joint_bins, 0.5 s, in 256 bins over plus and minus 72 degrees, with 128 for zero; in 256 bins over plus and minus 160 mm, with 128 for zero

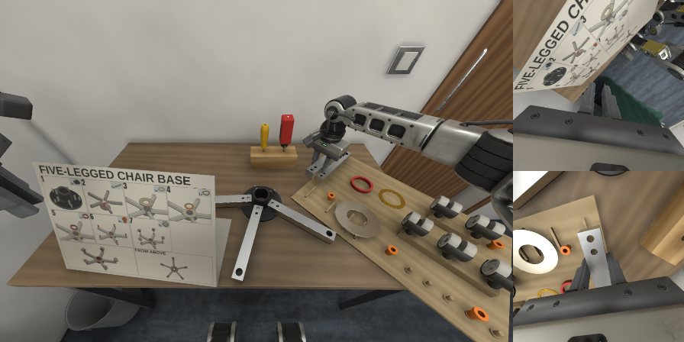R joints 78 33 -88 69 -97 83 -95, 548 -218 110, 0 0 -100, 75 66 0, 30. L joints 105 94 -81 131 -74 109 -23, 269 360 300, 0 -1 -100, -89 -46 0, 14. Torso joints 435. Base. Head 0 46. Camera 121 0 529, 69 0 -72, 0 -100 0

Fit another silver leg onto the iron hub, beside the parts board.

124 106 125 129 122 126 154 0 128 128 128 128 128 128 128 32 128 128 128 128 128 128
